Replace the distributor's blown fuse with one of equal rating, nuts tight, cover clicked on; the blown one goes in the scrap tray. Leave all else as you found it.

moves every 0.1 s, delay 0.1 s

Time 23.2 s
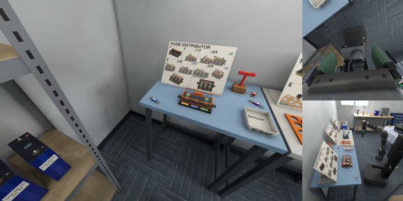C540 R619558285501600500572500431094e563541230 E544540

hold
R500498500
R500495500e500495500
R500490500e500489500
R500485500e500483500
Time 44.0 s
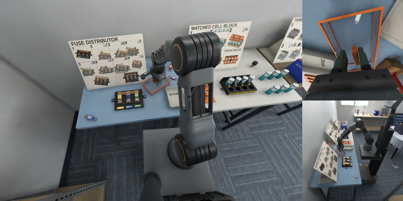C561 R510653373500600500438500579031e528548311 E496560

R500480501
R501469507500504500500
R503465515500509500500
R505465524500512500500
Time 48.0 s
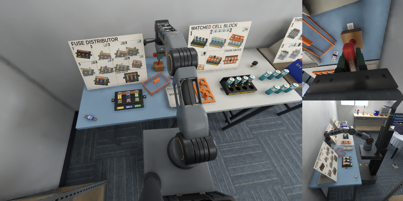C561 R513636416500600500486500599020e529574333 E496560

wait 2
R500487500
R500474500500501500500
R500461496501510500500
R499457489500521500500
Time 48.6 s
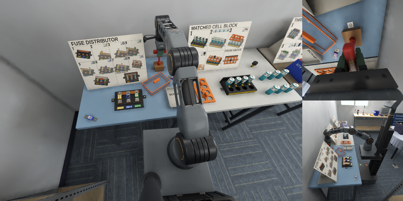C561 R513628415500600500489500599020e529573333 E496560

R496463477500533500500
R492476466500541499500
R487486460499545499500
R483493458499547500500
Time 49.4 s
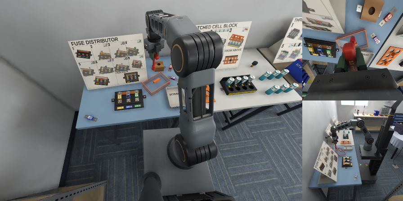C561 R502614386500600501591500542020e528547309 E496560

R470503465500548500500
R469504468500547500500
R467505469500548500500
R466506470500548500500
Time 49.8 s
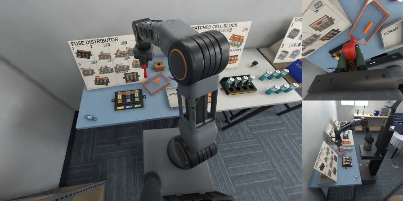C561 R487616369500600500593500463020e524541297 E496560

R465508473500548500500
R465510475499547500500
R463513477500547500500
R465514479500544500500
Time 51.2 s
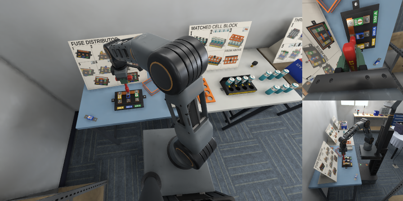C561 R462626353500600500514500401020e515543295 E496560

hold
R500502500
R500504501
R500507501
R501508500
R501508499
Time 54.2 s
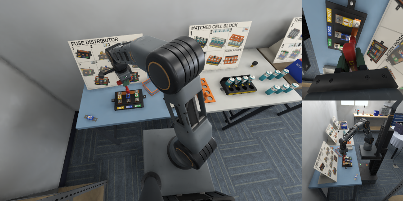C561 R462630352500600500436500577020e514544296 E496560

R501500501500441500500
R501500501500441500500
R501499501500442500500
R500499500501448500500
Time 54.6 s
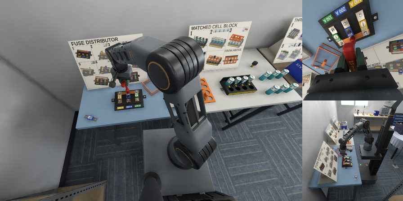C561 R462631353500600499401500488020e514544296 E496560

R500498500501459500500
R500495501501478500500
R501491501500499500500
R501492501501521500500
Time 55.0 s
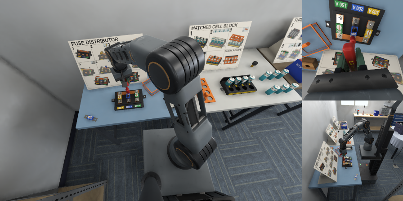C561 R462629353500600500412500453020e514544296 E496560

R500497500501539499500
R499500499500550500500
R500500499500556500500
R501499499500558500500
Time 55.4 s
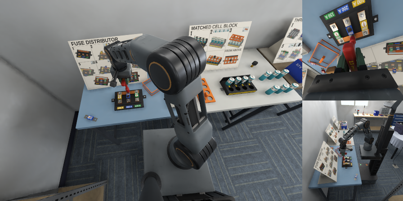C561 R462628353500600500401500512020e514544295 E496560

R500499500500559500500
R500500500500558500500
R500500500500559499500
R500499500500559499500
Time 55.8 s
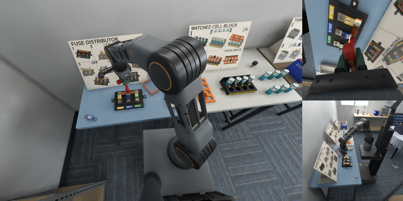C561 R462628353500600500447500585020e514544295 E496560

R499499500500558500500
R500499500500559500500
R500499500500559500500
R500499500500558499500
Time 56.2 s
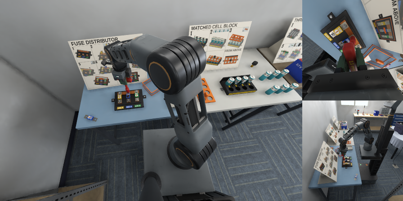C561 R462628353500600500533500594020e514544295 E496560

R500499500500559499500
R500500500501559500500
R500500500501558500500
R500499500500558500500
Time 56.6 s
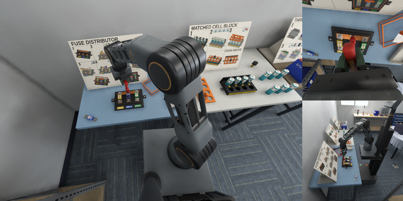C561 R462628353500600500597500523020e514544295 E496560

R500499500500559500500
R500499500500559500500
R500499500500559499500
R501499500500559499500
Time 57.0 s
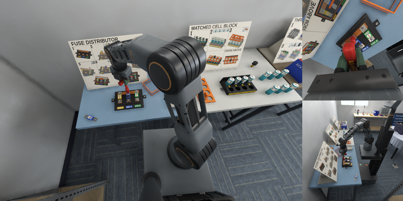C561 R462628353500600500585500448020e514544295 E496560

R501500500501558500500
R501499500501554500500
R500499500500546500500
R500499500500531500500
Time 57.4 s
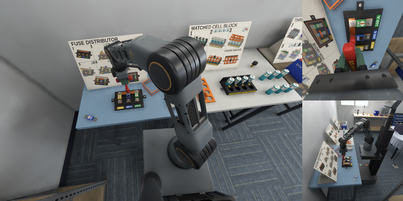C561 R462628353500600500511500401020e514544295 E496560

R500500500500516500500
R500500500500506500500
R500501500
hold
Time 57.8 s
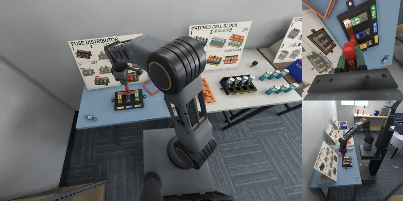C561 R462628353500600500496500400020e514544295 E496560

R500500500500500500500
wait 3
R501500500
R501504500
R501507500
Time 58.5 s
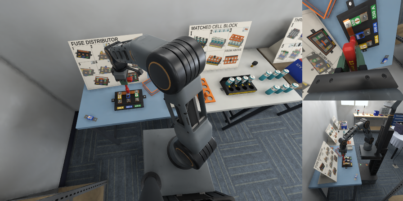C561 R462629353500600500496500400020e514544295 E496560

R500506500
hold
hold
R500499500500478500500
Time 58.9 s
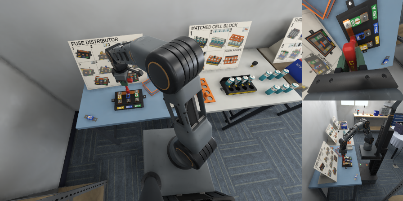C561 R462631353500600500496500400020e513544296 E496560

R500499500500455500500
R500499500500445500500
R500499500500443500500
R500499500499442500500
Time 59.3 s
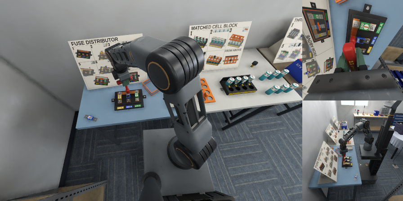C561 R462631353500600500558500418020e513544296 E496560

R500499500499441500500
R500499500500441500500
R501499500500441500500
R501499500500441500500
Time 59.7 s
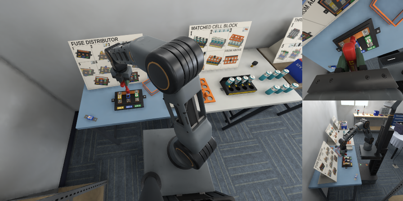C561 R462631353500600500600500493020e513544296 E496560

R501499500500441500500
R501499500500441500500
R500499500500441500500
R500499500500441500500
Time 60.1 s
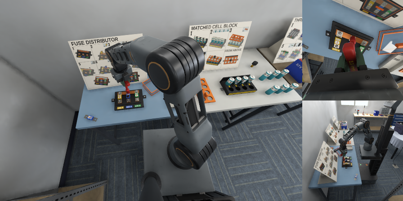C561 R462631353500600500568500573020e514544296 E496560

R501499500500441500500
R501499500500441500500
R501499500500441500500
R501499500500442499500
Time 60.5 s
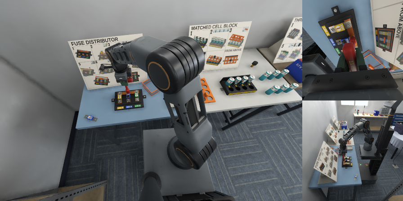C561 R462631353500600500485500599020e514544296 E496560

R501499500500441500500
R501499500500440500500
R501500500500442500500
R501500500500442500500
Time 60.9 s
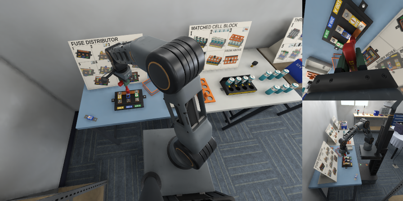C561 R462630353500600500413500550020e514544296 E496560

R501500500500442500500
R501499501500443500500
R501498501500449500500
R500494500500471499500
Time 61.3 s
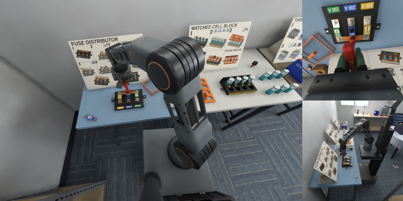C561 R462631353500600500406500467020e514544296 E496560

R500490500501497499500
R501492500501521500500
R501497500500538500500
R500500500500550500500
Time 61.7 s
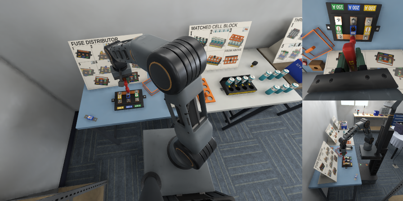C561 R462628353500600500404500473020e514544295 E496560

R499500500500556500500
R500499499500558500500
R500499499500558499500
R500499500500559499500
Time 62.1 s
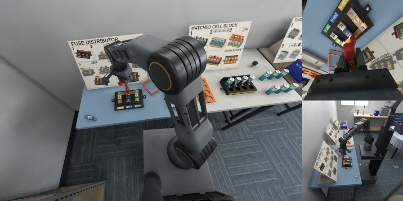C561 R462628353500600500416500554020e514544295 E496560

R500500500500558500500
R500500500501559500500
R500499500501559499500
R500499500500559499500
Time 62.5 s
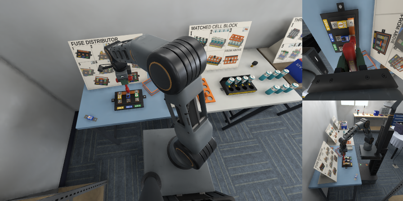C561 R462628353500600500500500600020e514544295 E496560

R500499500500558500500
R500499500500559500500
R500499500500559500500
R500500500500559500500
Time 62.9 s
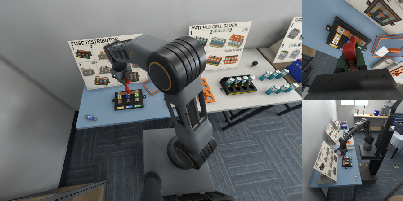C561 R462628353500600500571500571020e514544295 E496560

R500500500500559500500
R500499500500559499500
R500499501500558499500
R500499500501559500500
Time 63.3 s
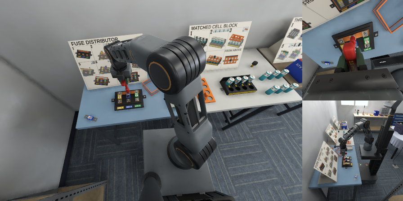C561 R462628353500600500599500490020e514544295 E496560

R501499500501559500500
R501499500500559500500
R500500500500559500500
R500499500500553499500
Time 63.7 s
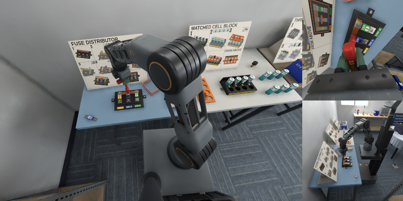C561 R462628353500600500554500416020e514544295 E496560

R500499500500545499500
R500499500500531500500
R500500500501517500500
R501500500
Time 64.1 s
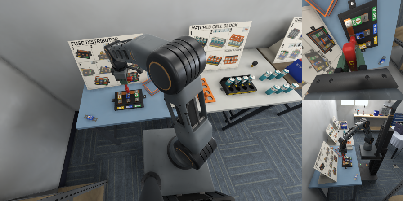C561 R462628353500600500499500400020e514544295 E496560

R500502500500502500500
R500506500
R500508500
R501506500
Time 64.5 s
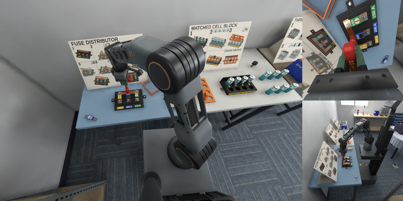C561 R462630353500600500495500400020e513544296 E496560

hold
R500500500
hold
R500500500500496500500
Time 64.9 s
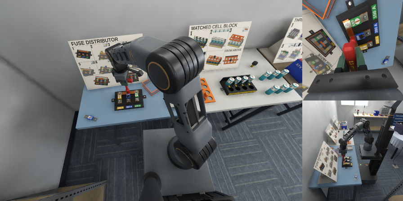C561 R462631353500600500495500400020e513544296 E496560

R500499500500477500500
R500499500500457500500
R500499501500446500500
R500499500500443500500
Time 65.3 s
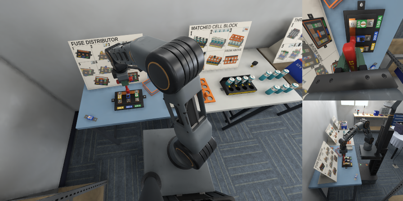C561 R462631353500600500538500408020e513544296 E496560

R500499500500441500500
R500499500500440500500
R500499500500441500500
R500499500500442500500
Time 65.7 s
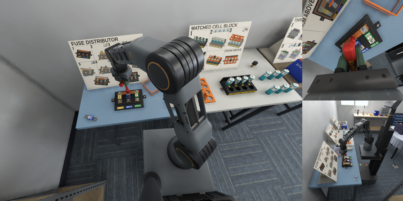C561 R462631353500600500598500483020e513544296 E496560

R501499500500441500500
R501499500500442500500
R501499500500441500500
R500499500500441500500
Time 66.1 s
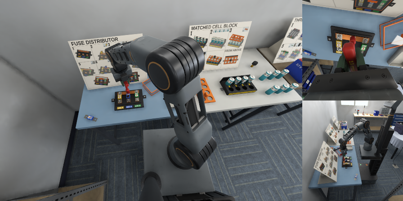C561 R462631353500600500582500557020e514544296 E496560

R500499500500441500500
R501499500500441500500
R501499500500441500500
R501499500500441500500
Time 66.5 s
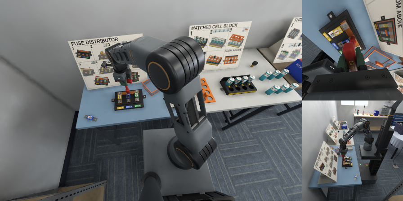C561 R462631352500600500507500600020e514544296 E496560

R501499500500442499500
R501499500500441499500
R501500500500441500500
R501500500500441500500
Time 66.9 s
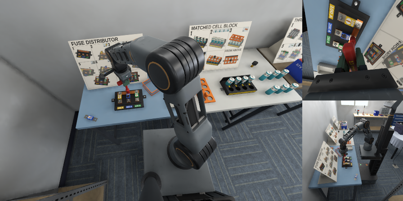C561 R462630352500600500427500568020e514544296 E496560

R501499501500442500500
R501499501500442500500
R501499501500443500500
R501498500501450500500
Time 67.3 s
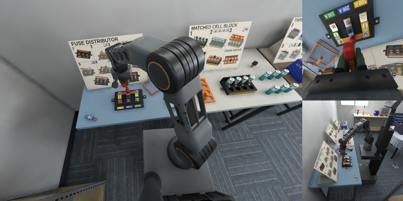C561 R462631353500600500403500476020e514544296 E496560

R501494500501471500500
R500489500500496499500
R500491501500521499500
R500497500501539499500
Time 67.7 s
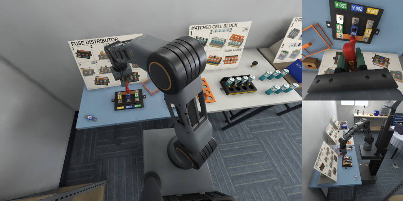C561 R462628353500600500409500459020e514544295 E496560

R500500499501549500500
R500500499500555500500
R500499500500558500500
R500499500500559500500
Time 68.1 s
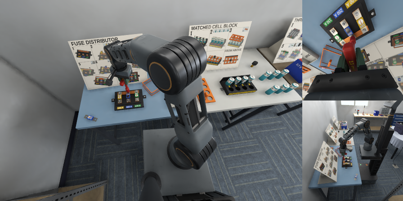C561 R462628353500600500406500534020e514544295 E496560

R500499500500559500500
R500500500500558500500
R500500500500559499500
R500500499500559499500
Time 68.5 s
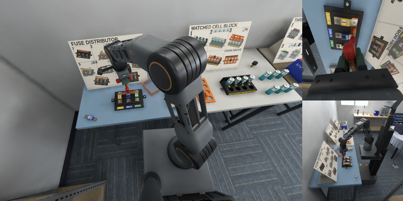C561 R462628353500600500478500597020e514544295 E496560

R500499500500559500500
R500499500501558500500
R500499500500559499500
R500499500500559500500
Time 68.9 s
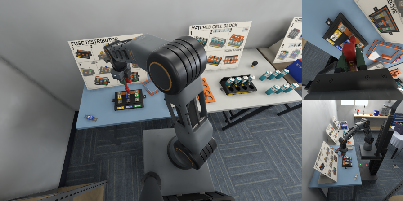C561 R462628353500600500553500585020e514544295 E496560

R500499501500559500500
R500499500500559500500
R500500500500559499500
R500500500501559499500
